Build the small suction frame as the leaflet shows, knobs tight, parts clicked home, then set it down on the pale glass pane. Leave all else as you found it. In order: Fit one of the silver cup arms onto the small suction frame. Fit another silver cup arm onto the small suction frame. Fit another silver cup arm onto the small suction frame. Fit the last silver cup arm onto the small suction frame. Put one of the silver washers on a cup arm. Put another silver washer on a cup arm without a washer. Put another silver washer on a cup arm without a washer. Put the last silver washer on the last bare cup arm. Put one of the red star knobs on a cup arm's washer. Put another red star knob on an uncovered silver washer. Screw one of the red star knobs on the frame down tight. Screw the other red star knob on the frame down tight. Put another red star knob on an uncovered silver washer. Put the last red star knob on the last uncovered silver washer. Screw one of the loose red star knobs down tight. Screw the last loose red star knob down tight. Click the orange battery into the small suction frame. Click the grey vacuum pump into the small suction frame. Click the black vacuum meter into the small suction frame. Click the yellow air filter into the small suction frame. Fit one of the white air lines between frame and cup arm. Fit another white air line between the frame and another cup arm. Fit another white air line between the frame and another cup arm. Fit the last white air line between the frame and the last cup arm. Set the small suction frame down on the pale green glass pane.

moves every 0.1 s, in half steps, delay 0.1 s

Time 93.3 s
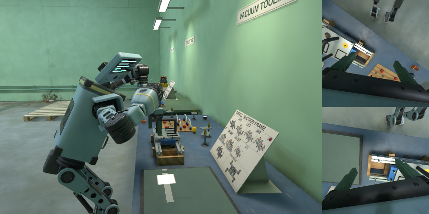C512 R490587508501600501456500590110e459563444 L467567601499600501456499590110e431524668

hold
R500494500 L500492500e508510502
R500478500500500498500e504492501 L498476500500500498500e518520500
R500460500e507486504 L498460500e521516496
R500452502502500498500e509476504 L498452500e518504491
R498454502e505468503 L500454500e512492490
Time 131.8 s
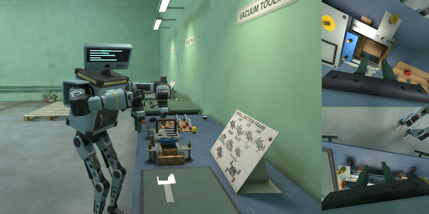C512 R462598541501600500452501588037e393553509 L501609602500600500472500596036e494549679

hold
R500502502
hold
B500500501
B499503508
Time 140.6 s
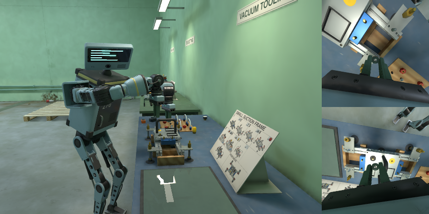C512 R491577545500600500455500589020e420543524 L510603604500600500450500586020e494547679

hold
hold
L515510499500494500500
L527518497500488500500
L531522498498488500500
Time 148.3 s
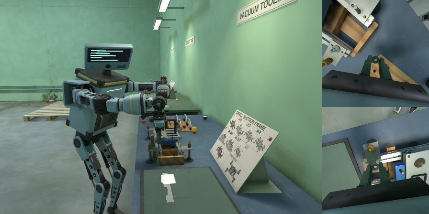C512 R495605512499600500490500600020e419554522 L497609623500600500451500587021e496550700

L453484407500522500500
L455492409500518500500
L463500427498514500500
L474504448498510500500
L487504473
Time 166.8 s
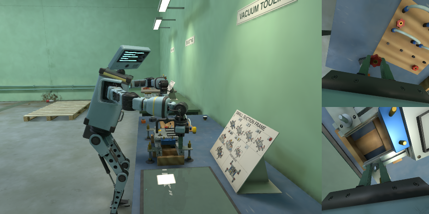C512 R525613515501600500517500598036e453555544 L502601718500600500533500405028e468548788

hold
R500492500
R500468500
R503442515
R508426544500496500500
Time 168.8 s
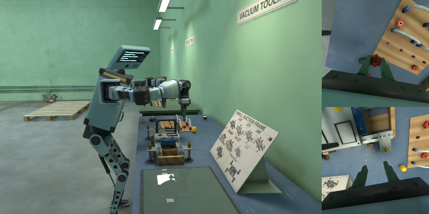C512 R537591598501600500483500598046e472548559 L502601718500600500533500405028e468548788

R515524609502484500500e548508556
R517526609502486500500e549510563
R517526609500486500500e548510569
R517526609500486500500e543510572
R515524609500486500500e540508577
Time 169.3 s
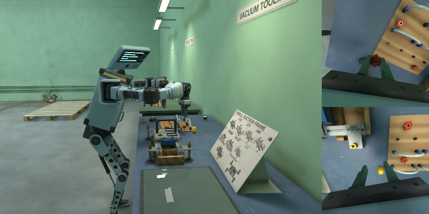C512 R541598628500600500469500595046e485551577 L503601718500600500533500405028e468548788

R515532607500488500500e535512580
R516542603500490498500
R514556593500492498500
R510574573502494500500
R508582555502496500500
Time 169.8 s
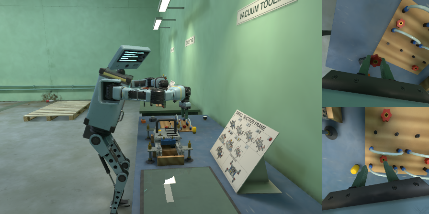C512 R545611654500600500461500592046e492557599 L502601718500600500533500405028e468548788

R505570538
R504548523500498498500
hold
R500506500
hold
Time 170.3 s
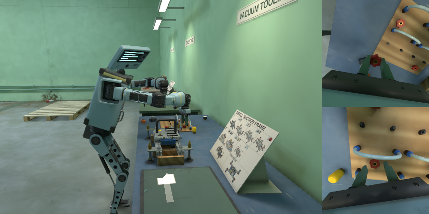C512 R546622660500600500459500591046e492563605 L502601718500600500532500405028e468548788

hold
R500516498
R501532496500502500500
R500536498e499510504
R500528498
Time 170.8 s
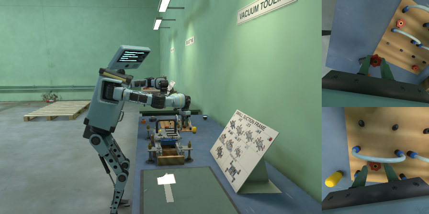C512 R546628659500600500460500592046e492565605 L502601718500600500533500405028e468548788

R500514500
R498506500
hold
R500500500500500500460
R500500500500500500460
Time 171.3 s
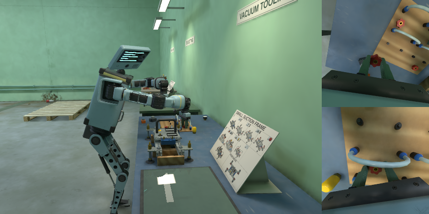C512 R546630659500600500460500592040e492566605 L502601718500600500533500405028e468548788

R500500500500500500460
hold
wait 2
R502474498500496500500 L500500500500486500500
R503444496500492500500 L500500500500472500500
R505414493500478500500 L498498500500462500500
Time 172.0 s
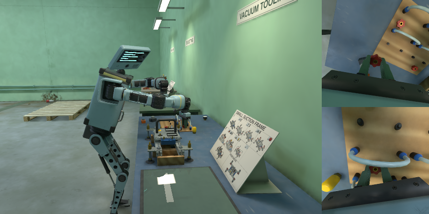C512 R546626659500600500458500591028e492563604 L503601718500600500539500408028e468548788

R508400489500460500500 L498500500500456500500
R511404486500440500500 L500500500502460500500
R511422484500424502500e502454498 L500500500502470502500
R511448484500414502500e502464500 L500500500500484502500
R511468486500412500500
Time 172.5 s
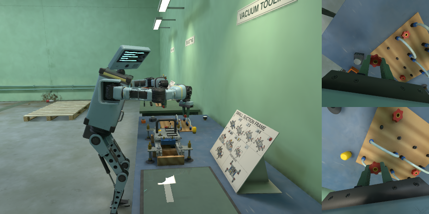C512 R549602655500600500419500558028e493551602 L502601718500600501567501426028e468548787

R509484485500412500500
R511486486500414500500
R511492486500414500500
R511494488500412498500e500492498
R511496486500414498500e499492496
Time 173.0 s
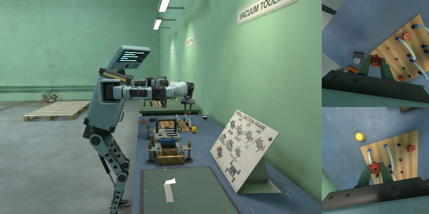C512 R551598652500600500402500480028e493550602 L502601718499600500568501426028e468548787

R511496484500418500500e500494498
R509500484500434500500e501498496
R509502487500452500500
R505498493500472500500
hold
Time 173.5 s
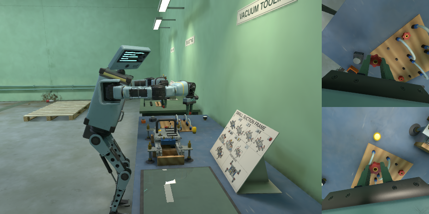C512 R554598648500600500431500427028e493549601 L502601718500600500567500426028e468548787

hold
hold
B501497496
B502492488
B503486479
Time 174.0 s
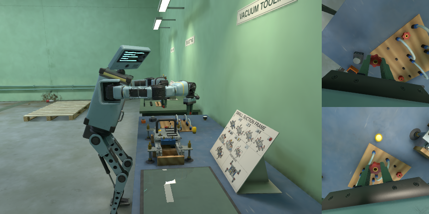C512 R554598646500600499432500427028e492549599 L503601717500600500567500426028e471548785

R501502494502500500500 B505480471
B506475464
B507472458
L500500498 B507469454
B508466450
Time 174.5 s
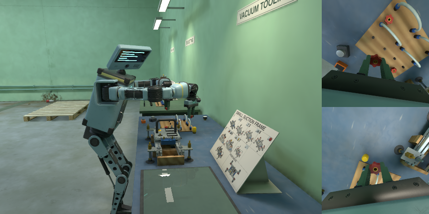C512 R552598613500600500423500436028e484549572 L511601690499600500557501418028e489548759

B508464447
R500500498 B508464446
B508464447
B508465449
B507468453
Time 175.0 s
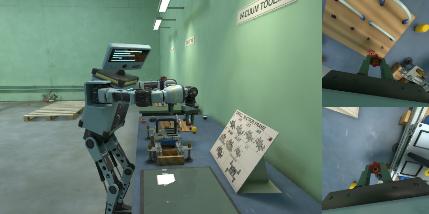C512 R542598563500600500412500453028e466549536 L516601646499600501539501408028e509548719

B507471457
B506475463
B505480469
B504485477
B502490485
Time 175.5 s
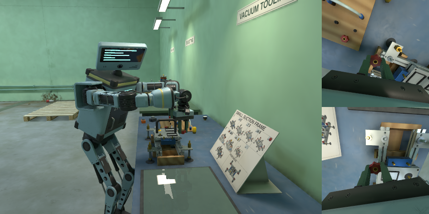C512 R528598529500600500406500466028e451549515 L514601615500600501525501403028e517548691

hold
hold
hold
hold
hold
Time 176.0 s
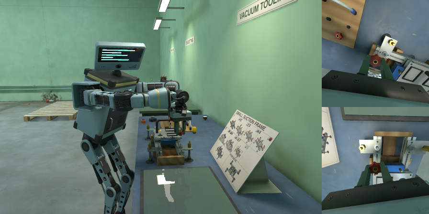C512 R526598526500600500406500467028e450549514 L514601612500600500524500403028e517548689

hold
hold
hold
R498508487500484500500 L505510483500478500500
R497516473500464500500 L509520465500456500500
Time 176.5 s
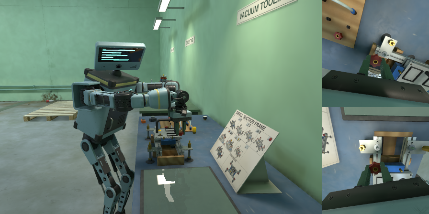C512 R526598525500600500406500466028e449549514 L514601612500600500526500403028e517549688

R497522463502448500500 L510524459500450500500
R497520463502440500500 L509520463498456500500
R496518467500448500500 L506512479498472500500
R497514473498462500500
R497508485500478500500
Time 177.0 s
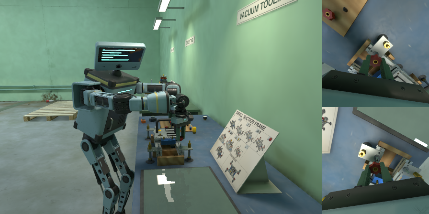C512 R525603516500600500431500428028e448552512 L516606603500600500558500419028e518551681

R499504496500492500500
hold
hold
hold
R502500498 L498500500502500498500
R503502496498500498500 L496502497505500497500
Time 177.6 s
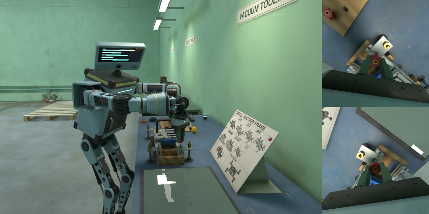C512 R525604515500600500436500423028e448552512 L516606603500600500558500419028e518551681

R502504498 L498506498
R500508498 L500508498
R500508500 L500508500
R500510500 L500510500
R500510500 L500512502
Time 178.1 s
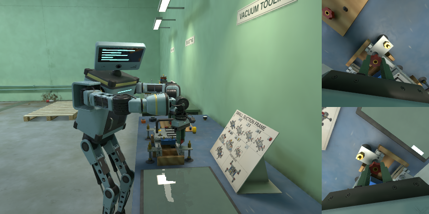C512 R525606515501600499436500423028e448553512 L516608603501600502558501419028e518552679

R500512500 L500512502
R500512500 L500512500
R500512500 L500512500
R500510500 L500510500
R500508500 L500508500
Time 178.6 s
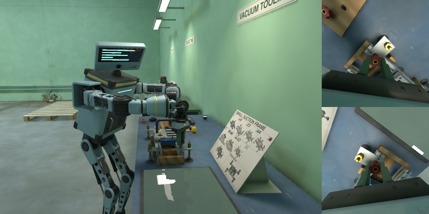C512 R525609514501600499436500423028e448555512 L516611603501600502558501419028e517553679

R500508500 L500508500
R500506500 L500506500
hold
hold
R500504500500548500500e500494500 L500502500502548500500
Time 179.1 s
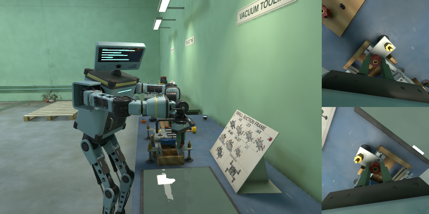C512 R525610514501600499436500423028e448556512 L516612603501600502558501419028e517554679

R500504500500594500500 L500502500502594500500
R500504500500612500500 L500502500502610502500
R500504500500612500500 L500502500502612502500
R500504500500612500500e500500500 L500502500504614501500e500492498
R502504500500614500500 L500502500504614501500
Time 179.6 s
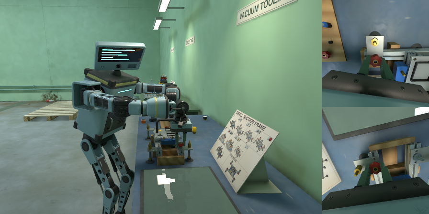C512 R525610514501600499400501510028e448555512 L516613603501600501465501406028e517553680

R502504500500614500500 L500502500504612501500
R502504500500614500500 L500502498504612501500
R502504500498614500500e500500500 L500502498504614501500
R502504500498612500500 L500502498504614501500
R502504500500612500500 L500502498502612500500e501492496
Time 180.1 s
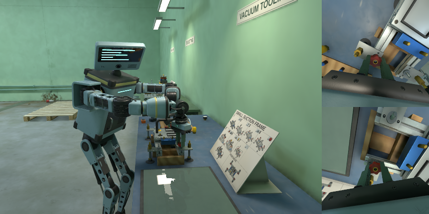C512 R525610514500600500460500592028e448556512 L516613603501600501401501485028e517553680

R502504500498614500500 L500502498502612500500
R502504500498614500500 L500502498502614500500
R502504498498614500500e500500500 L498502498502614500500
R502504498498612500500 L498502498504612499500
R502504498498612500500 L498502498504612499500
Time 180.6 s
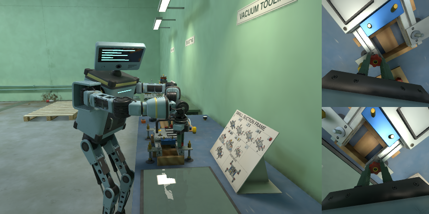C512 R525610515500600500560500580028e448557512 L516613603501600501438500579028e518552680

R502504498498614500500 L498502500502614500500e499492496
R502504498498614500500 L498502500502614500500
R502504498498614500500e500500500 L498502500504614501500
R500502498498614500500 L498502500504614501500
R500502498498614500500 L498502500504612501500
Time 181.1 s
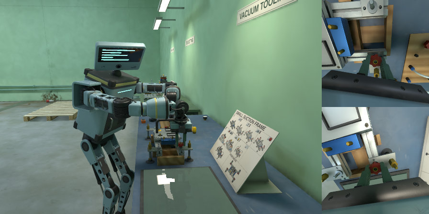C512 R525610515501600500599499486028e448557512 L516613603501600501539499592028e518551680

R500502498498612500500 L500502500504612501500
R500502498498612500500e502500502 L500502500504614501500e499492494
R500502498498606500500 L500502500504606499500
R500502498498570500500 L500502500504570499500
R500502498500530502515 L500502500502530498515
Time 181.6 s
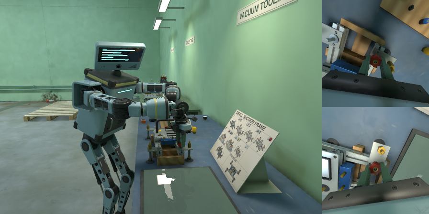C512 R525610515501600500549499413028e448558512 L516613603501600501597499524028e518550680

R500502498500510502500 L500502500502508498500
R500502500498502500500
hold
hold
hold
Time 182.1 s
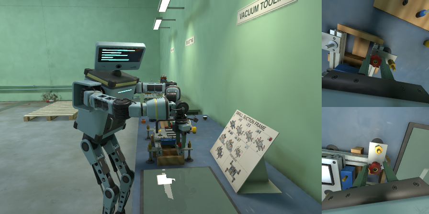C512 R525611514501600499545499411043e448559512 L516613603501600501598499520029e518550679

hold
hold
R500500500500492500500 L500498500500492500500
R500500500500452500500 L500500500500452500500
R500500500500408500500 L502500500498408500500
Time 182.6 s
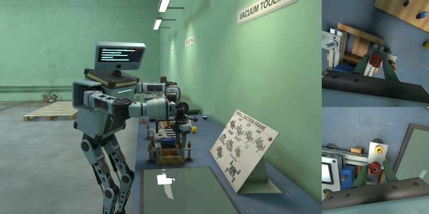C512 R525611514501600499558499419043e448559512 L516613603501600502594498535043e518550679

R500502500500388500500e500492498 L500500500498388500500
R500500500500386502500 L500500502498384500500
R500498500500384502500 L500500500500384500500
R500500502502384500500 L500500500500384500500e500498498
R500502500502384500500 L500500500498384498500
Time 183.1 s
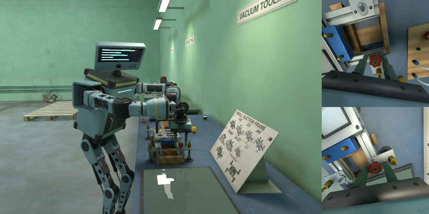C512 R525611515501600500599499512043e448558512 L516613603501600502514498599043e518551679

R500500498500384500500e502492500 L500500500498384498500
R500500500500384500500 L500500500498384500500
R500498500500384500500 L500500500498384500500
R500504500500384502500 L500502500498384500500
R500500500500384500500e502494498 L500500500498384500500
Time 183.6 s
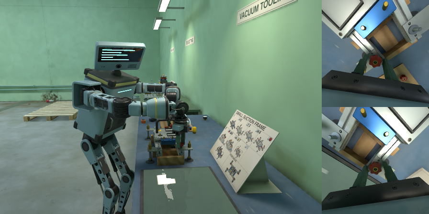C512 R525611514501600500535500594043e448557512 L516613603501600502419500558043e517552679

R500500500500384500500 L500500500498384500500e500498500
R500500500500386500500 L500500500498386500500
R500500500500384500500 L500500500498386498500
R500502500500384502500 L500502502500384500500
R500500500500384500500 L500500500500384500500
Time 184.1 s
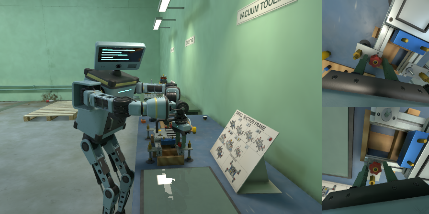C512 R525611514500600500433501574043e448556512 L516613603501600502411502455043e517553680

R500500500500384500500e498494498 L500500500498384500500
R500500500500384500500 L500500500498384498500e500498500
R500498500500384500500 L500500500500384498500
R500500500500384500500 L500500500498384500500
R500502500500386500500 L500502500498384500500
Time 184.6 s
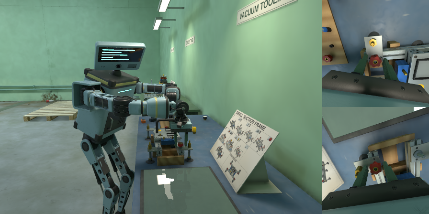C512 R525611514501600500403500474043e448556512 L516613603501600502499502400043e517553680

R500500500500386500500e500494498 L502500500498384500500
R500500500500392500500 L500500500498392500500e500498498
R500500498500432500500 L500500500500434500500
R500500500500476500500 L500498500500476500500
L500500500
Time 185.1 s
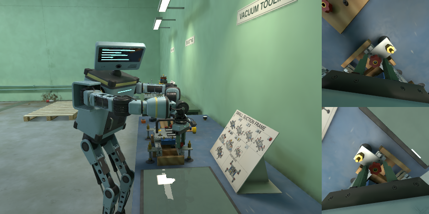C512 R525611514501600499445500416043e448555512 L516613603501600502567501425043e517554680

hold
R500500500500500500460 L500500500500502500460
R500500500500500500460 L500500500500502500460
R500500500500500500462 L500500500500500500464
hold
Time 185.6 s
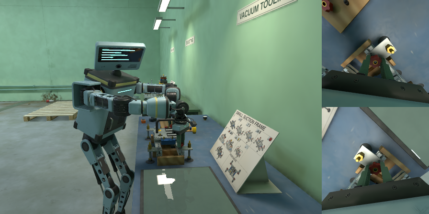C512 R525611514501600499445500416028e448555512 L516613603501600502566500425028e517554680

R500500500500508500500 L500500500500508500500
R500500500500548500500 L500500500502548500500
R500500500500592500500 L500500500502592500500
R500500500500612500500 L500500500502612500500
R500500500500614500500e500498500 L500500500502614500500
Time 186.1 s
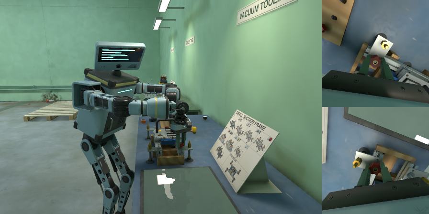C512 R525611514500600500409500459028e448556512 L516613603501600501516501401028e517554680

R500500500500614500500 L500500500504614501500
R500500500500616500500 L500500500504614501500
R500500500498616500500 L500500500504616501500e501490496
R502500500498614500500 L500500500504616501500
R502500500498614500500e500496502 L500500500504616501500
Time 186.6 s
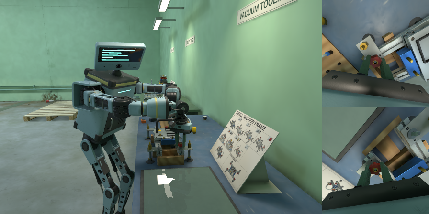C512 R525611514500600500421500561028e448557512 L516613603501600501420501440028e518553680

R502500500498616500500 L500500500502616500500
R502500500498616500500 L500500500502614500500
R502500500498616500500 L500500500502614498500
R502500500498614500500e500498500 L500500500502616498500
R502500498498614500500 L500500500504616499500
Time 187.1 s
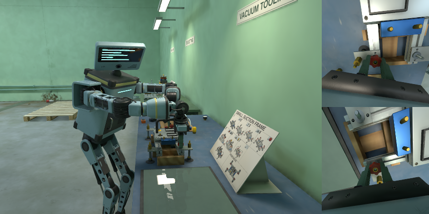C512 R525611515501600500517500599028e448557512 L516613603501600501409500542028e518552680

R502500498498616500500 L500500500504616499500e501490496
R502500498498616500500 L500500500502614500500
R500500498498616500500 L502500500502614500500
R500500498498614500500e502498502 L502500500504616501500
R500500498498614500500 L502500500504616501500
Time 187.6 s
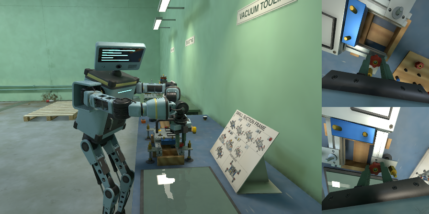C512 R525611515501600500595499531028e448558512 L516613603501600501495499600028e518551680

R500500498498616500500 L502500500504614501500
R500500498498616500500e502500500 L500500500504614501500
R500500500500616500500 L500500500504616499500
R500500500500614500500 L500500500502616498500e501492496
R500500500500608500500 L500500500502608498500
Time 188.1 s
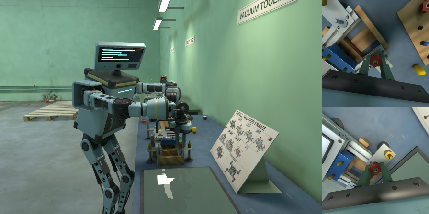C512 R525611515501600500572499431028e448558512 L516613603501600501586499551028e518551680

R500500500500572500500 L500500500502572498500
R500500500500530500515 L500500500502530498515
R500500500500508500500 L500500500502508498500
hold
R500500500
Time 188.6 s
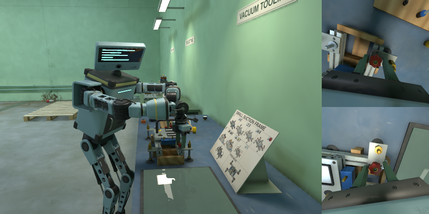C512 R525611514501600500545499411043e448559512 L516613603501600501598499520043e518550679

R500500500500492500500 L500500500500492500500
R500500500500452502500e502492502 L500500500500452500500
R500500500500408502500 L500500500500408500500
R500498500500388500500 L500500500498388500500
R500500500500384500500 L500500500498384498500
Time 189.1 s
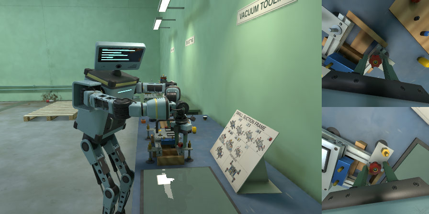C512 R525611515500600499586499449043e448558513 L516613603501600502572498570043e518551679

R500500500500384500500e498492498 L500500500500384498500e500496498
R500500500500384500500 L500500500498384500500
R500500498500384500500 L500500500498384500500
R500500500500384502500 L500500500498384500500
R500500500500386502500e502494500 L500500500498386500500
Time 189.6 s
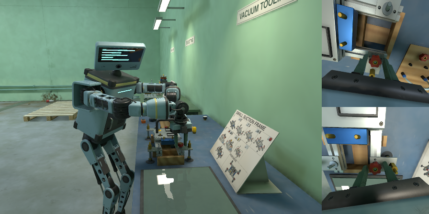C512 R525611514501600499585500553043e448558512 L516613603501600502471499596043e518551679

R500498500500386500500 L500500500498384500500
R500500500502384500500 L500500500500384500500e500498500
R500500500502384500500 L500498500498384498500
R500500500500384500500 L500500500498384498500
R500502500498384500500e500494500 L500502500498384500500
